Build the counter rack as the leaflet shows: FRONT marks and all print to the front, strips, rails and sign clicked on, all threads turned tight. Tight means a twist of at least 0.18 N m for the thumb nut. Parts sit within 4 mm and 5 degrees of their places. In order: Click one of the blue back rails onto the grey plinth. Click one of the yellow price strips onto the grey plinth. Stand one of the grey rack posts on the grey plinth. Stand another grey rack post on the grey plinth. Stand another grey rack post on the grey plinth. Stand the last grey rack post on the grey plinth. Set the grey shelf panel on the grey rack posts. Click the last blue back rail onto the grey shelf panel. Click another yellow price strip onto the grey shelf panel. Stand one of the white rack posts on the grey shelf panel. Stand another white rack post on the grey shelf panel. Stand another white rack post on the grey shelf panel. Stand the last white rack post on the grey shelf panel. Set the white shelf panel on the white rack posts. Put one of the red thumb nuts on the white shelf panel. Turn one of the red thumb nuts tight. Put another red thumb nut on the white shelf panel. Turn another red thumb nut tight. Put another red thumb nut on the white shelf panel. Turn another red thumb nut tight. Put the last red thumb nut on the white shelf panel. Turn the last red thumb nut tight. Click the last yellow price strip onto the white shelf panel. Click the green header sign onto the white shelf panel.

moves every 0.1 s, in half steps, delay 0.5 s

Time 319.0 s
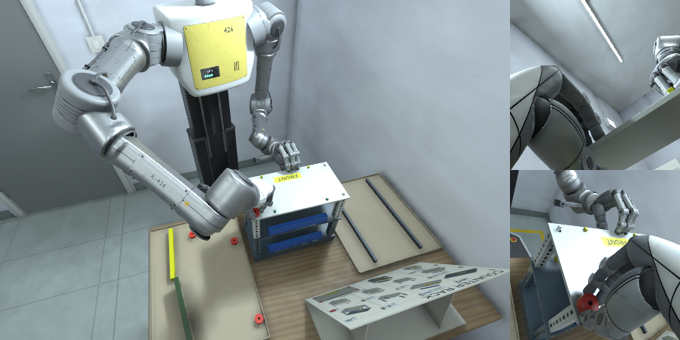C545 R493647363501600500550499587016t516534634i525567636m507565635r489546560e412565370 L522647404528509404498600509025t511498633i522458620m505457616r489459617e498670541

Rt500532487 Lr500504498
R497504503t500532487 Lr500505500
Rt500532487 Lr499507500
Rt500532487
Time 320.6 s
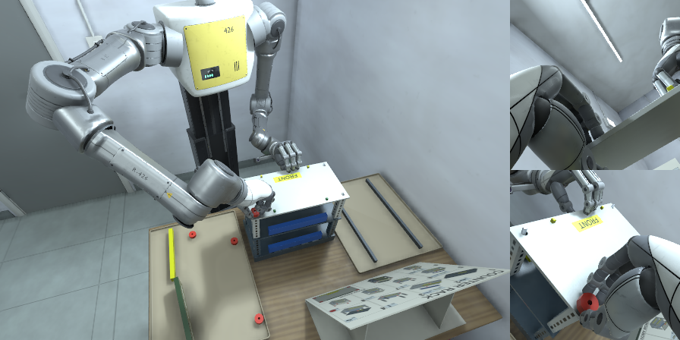C545 R493647363500600500583500555016t516534634i527567636m507565635r489546560e400560370 L522648403528509404498600509025t511498633i522458620m505457616r489457615e498671541

Rt499531486m500489495 Lr499507499
Rt499531487 Lr500506498
R498504507501508502500t499531487 Lr501504496
R496504507501516502500t499531487m499490496 Lr500502495
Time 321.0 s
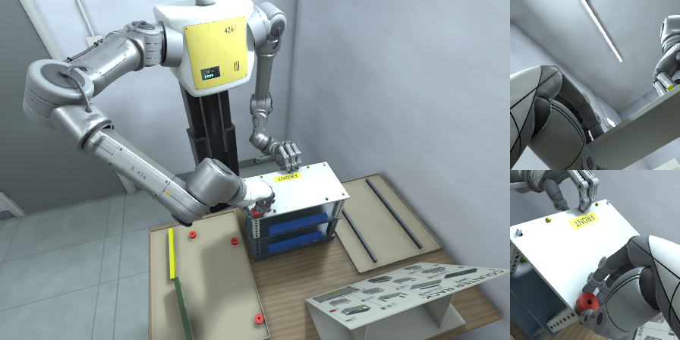C545 R493647363501600500585500553015t516534634i527567636m507564635r489546560e400560370 L522648403528509404497600509025t511498633i522458620m505457616r489458613e498671541

R496504507501530502500t499531487i494480492 Lr500499497
R496504507500540500500t500531487i494479492 Lr500499497
R496502507500532500500t500531487m500492496 Lr500500496
R496502507t500531487 Lr500501496
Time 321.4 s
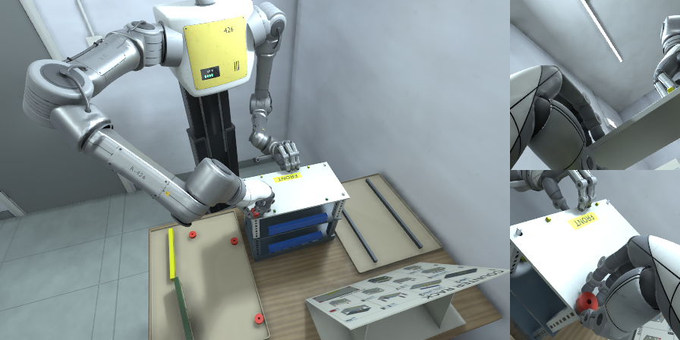C545 R493647362501600499585500552015t516535633i528567636m507563634r489546560e400560370 L522647403528509404498600509025t511498633i522458620m505457616r489460617e497670541

Rt500531487i494478491 Lr501503498
Rt500531487 Lr501505500
R496504507502504499500t500531487 Lr501507499
R496504507502510499500t500531487m500493497 Lr500508499
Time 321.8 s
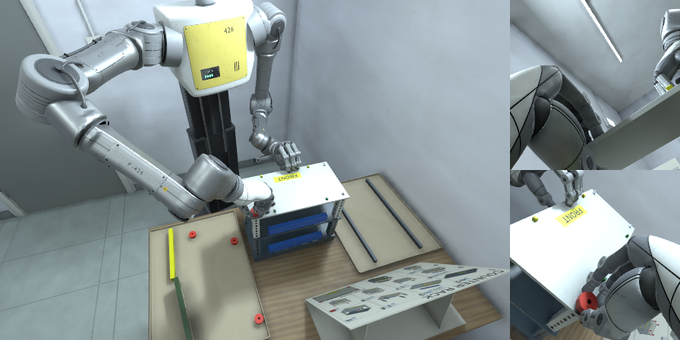C545 R493647362500600499593500536014t516535633i528568636m506562634r489546560e397557371 L522648403528509404497600509025t511498633i522458620m505456616r489457615e498671541

R496504507501518502500t500531487 Lr500508499
R497504509501530502500t500531487
R497504509501540502500t500531487i495477491 Lr499505496
R497504509500534500500t500531487 Lr499503495
